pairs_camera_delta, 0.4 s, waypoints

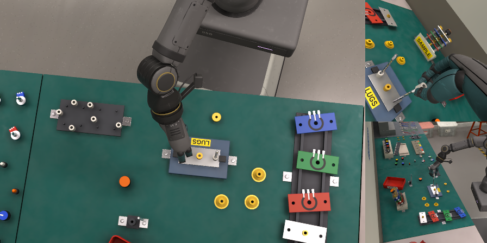R 2 54 1228, 7 25 97, 24 93 -26, 6, tips 13 30 105, 18 50 105, 3 49 105. Base. Camera 1344, -1 -21 -98

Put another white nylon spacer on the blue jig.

position x=+0 y=+6 z=+25 rotation rx=+1.1 ry=+3.4 rz=-0.8 grip=-6 thumb thumb_x=+0 thumb_y=+2 thumb_z=-1 index index_x=+0 index_y=-2 index_z=-1 middle middle_x=+0 middle_y=+0 middle_z=-1
